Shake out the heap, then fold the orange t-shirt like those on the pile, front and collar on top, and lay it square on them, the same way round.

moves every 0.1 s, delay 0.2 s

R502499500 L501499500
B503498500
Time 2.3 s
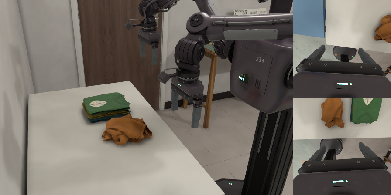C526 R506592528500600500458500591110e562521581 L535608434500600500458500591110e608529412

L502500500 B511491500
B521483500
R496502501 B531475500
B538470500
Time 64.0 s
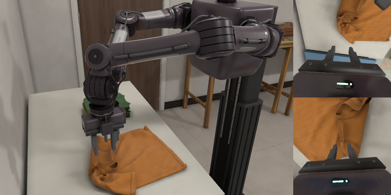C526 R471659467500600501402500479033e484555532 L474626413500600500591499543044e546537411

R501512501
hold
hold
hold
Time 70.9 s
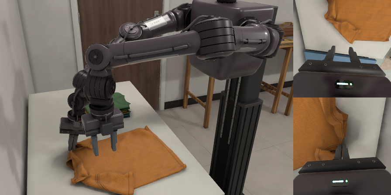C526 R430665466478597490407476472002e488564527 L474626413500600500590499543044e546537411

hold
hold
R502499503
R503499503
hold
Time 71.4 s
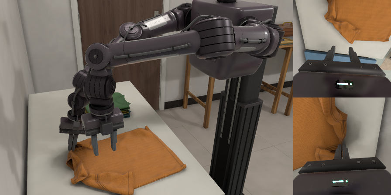C526 R430665466478597490407476472002e488564527 L474626413500600501590499543044e546537411

hold
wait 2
L499499503500496500500
L497499505500491500500e493501508
L496500506500489500500e493498509
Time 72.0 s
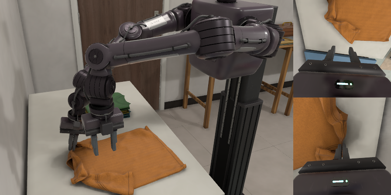C526 R430665467478597490407476472002e488564528 L474626414500600501590499543044e546537412

L496500506499488500497e491498511
L496501506499487500500
L495502507500486500500
L495504507500484500500
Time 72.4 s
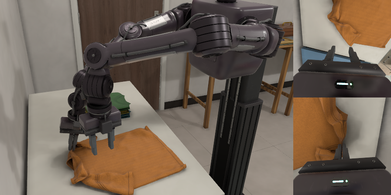C526 R430665467478597490407476472002e488564528 L471626416500600500581500558044e543536414

L496505507500484500500
L496506507500484500500
L496507507500483500497
L495508508500482501500
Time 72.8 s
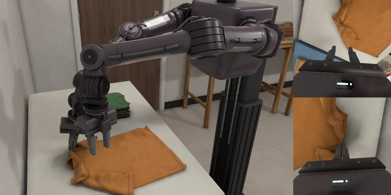C526 R430665467478597490407476472002e488564528 L468628418500600500565500576041e540540417

L495510508499482501500e491509511
L496511508499483500500e489509514
L497512508500483500497e490511514
L497513508500482500500e490514512
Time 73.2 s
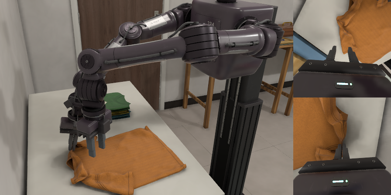C526 R430665467478597490407476472002e488564528 L466633421500600500542500591038e538544420

L497514507500482500500
L497515507500483500500
L498516508500484500500
L499516507500484500500
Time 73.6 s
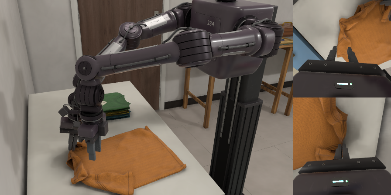C526 R430665467478597490407476472002e488564527 L463639424500600500515500599035e535549424

L499516507500485501497
L499516507500485501500
L500518506500486500500
L500522505500487500500
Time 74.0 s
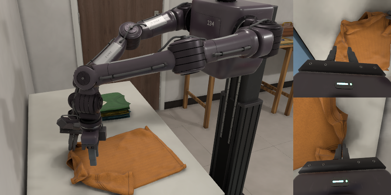C526 R430665467478597490407476472002e488564527 L462647427500600500491500600035e533555428

L500528506499489500500
L501530505499490500500e493524529
L502527504500491501500e494526529
L502515502500495501500e496518524
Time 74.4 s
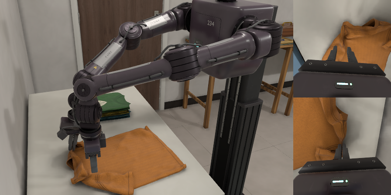C526 R430665467478597490407476472002e488564527 L460658429501600500472500596032e530564437

L504504502e498507513
Le499502505
hold
hold
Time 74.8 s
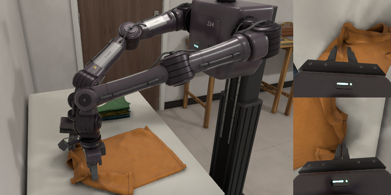C526 R430665467478597490407476472002e488564528 L459664430500600500466500594032e529568442

hold
L505500501
R502499502 L506502501
L506503501
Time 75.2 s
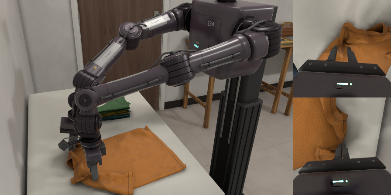C526 R430665467478597490407476472002e488564527 L460665429500600500466500594032e529569442

L506503501
L506503501
L506502501e500504502
Le500503502
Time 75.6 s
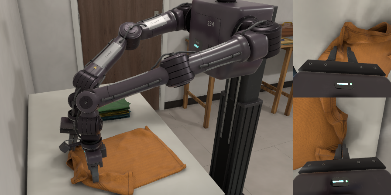C526 R430665467478597490407476472002e488564528 L460667429500600500466500594032e529570443

Le499502503
L505498501e499501503
L505498501500500500493e499501503
Le499501503
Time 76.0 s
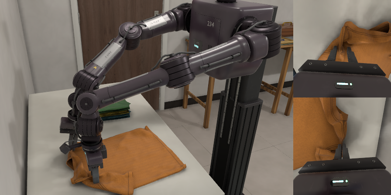C526 R430665467478597490407476472002e488564528 L460667429500600500466500594032e529570443

hold
L505498501500500500504
L505498501500500500504
hold
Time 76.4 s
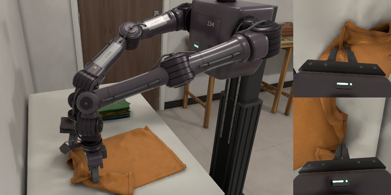C526 R430665467478597490407476472002e488564528 L460667429500600500466500594025e529570443

hold
L505498501500500500492
hold
hold
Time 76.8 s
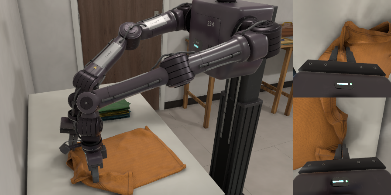C526 R430665467478597490407476472002e488564528 L460667429501600500466500594018e529570443

hold
L505498501500499501494
hold
L505498501500500500500
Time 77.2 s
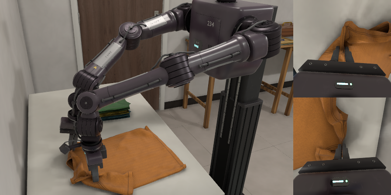C526 R430665467478597490407476472002e488564528 L460667429500600500466500594012e529570442

hold
hold
hold
L505498501500500500496
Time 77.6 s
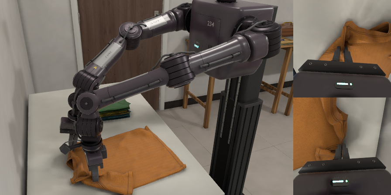C526 R430665467478597490407476472002e488564528 L460667429500600500466500594012e529570443

hold
L505498502500500500496
hold
L505498501
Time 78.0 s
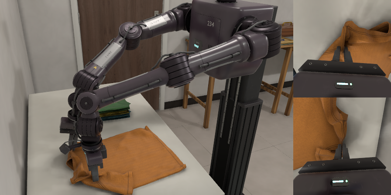C526 R430665467478597490407476472002e488564528 L460667429500600500466500594010e529570443

hold
L505499501500500500495
hold
hold
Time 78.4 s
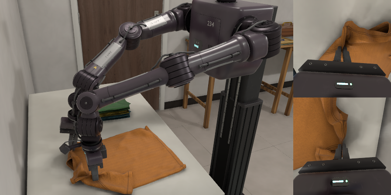C526 R430665467478597490407476472002e488564528 L460667429501600500466500594003e529570444

hold
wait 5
L504487499500500501500e501495490
L503477496
L504475493
